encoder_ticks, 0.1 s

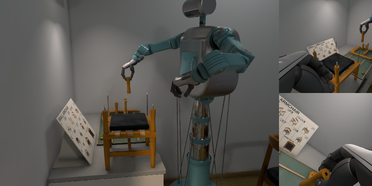R joints 72 47 -79 121 40 -95 91, 460 -213 1136, 0 0 -100, 93 -37 0, 15, tips 15 30 124, 24 60 125, 6 60 125. L joints 46 64 -23 47 114 -100 -44, 404 493 1174, -29 -53 -80, -83 55 -6, 8, tips 15 -35 124, 24 -58 125, 6 -59 125. Torso joints 492. Base. Camera 841 1321 1387, -28 -93 -22, -96 29 -1
2863,2586,1149,3421,2498,967,3081,15,15,30,124,24,60,125,6,60,125,2569,2775,1785,2584,3341,913,1552,8,15,-35,124,24,-58,125,6,-59,125,492,0,0,2048

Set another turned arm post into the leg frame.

2915,2502,1156,3426,2543,903,3093,0,15,42,121,23,56,124,6,52,122,2569,2774,1785,2583,3341,913,1551,8,15,-35,124,24,-58,125,6,-59,125,492,0,0,2048
